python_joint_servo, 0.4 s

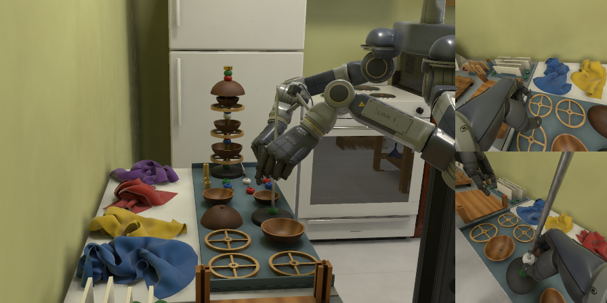R joints 31 69 -89 100 56 -52 59, 472 53 162, -17 39 -90, 92 38 0, 12, tips 15 27 124, 15 63 125, 7 45 63, -10 43 56, -22 42 51. L joints 69 68 -76 109 44 -77 77, 531 292 227, 23 -32 -92, -81 -59 0, 29, tips 15 -16 125, 15 -78 125, 7 -43 75, -10 -40 66, -21 -39 60. Torso joints 622. Base. Camera 747 1347 601, -11 -95 -28, -99 11 1
right.servo_j([0.533, 1.207, -1.556, 1.741, 0.971, -0.915, 1.023])
right.gripper.move(0.012)
right.move_thumb(0.015, 0.027, 0.124)
right.move_index(0.015, 0.063, 0.125)
right.move_middle(0.007, 0.045, 0.063)
right.move_ring(-0.010, 0.043, 0.056)
right.move_little(-0.022, 0.042, 0.051)
left.servo_j([1.209, 1.185, -1.323, 1.910, 0.775, -1.351, 1.336])
left.gripper.move(0.029)
left.move_thumb(0.015, -0.016, 0.125)
left.move_index(0.015, -0.078, 0.125)
left.move_middle(0.007, -0.043, 0.075)
left.move_ring(-0.010, -0.040, 0.066)
left.move_little(-0.021, -0.039, 0.060)
torso.move(0.622)
base.move(0.000, 0.000, 0.000)

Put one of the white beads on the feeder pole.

right.servo_j([0.552, 1.041, -1.693, 1.623, 0.811, -0.752, 0.988])
right.gripper.move(0.000)
right.move_thumb(0.015, 0.041, 0.120)
right.move_index(0.018, 0.049, 0.121)
right.move_middle(0.007, 0.044, 0.063)
right.move_ring(-0.010, 0.043, 0.055)
right.move_little(-0.021, 0.041, 0.051)
left.servo_j([1.209, 1.185, -1.324, 1.910, 0.774, -1.350, 1.336])
left.move_index(0.015, -0.077, 0.126)
